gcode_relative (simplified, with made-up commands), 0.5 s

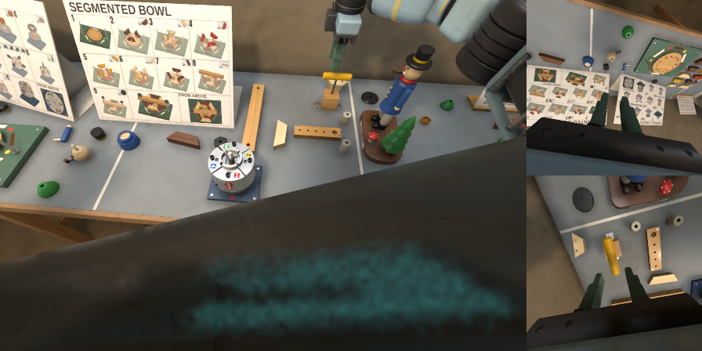R 619 -349 161, -1 0 -100, -94 35 0, 38. L 467 380 315, 58 -1 -82, 30 94 19, 21. Base. Head -15 60. Camera 110 -17 541, 48 -13 -87, -26 -97 0

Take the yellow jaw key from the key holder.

T1 G91 G1 X-6.4 Y-17.5 Z-28.7 A0.5 B-0.1 C0.0 S37.9
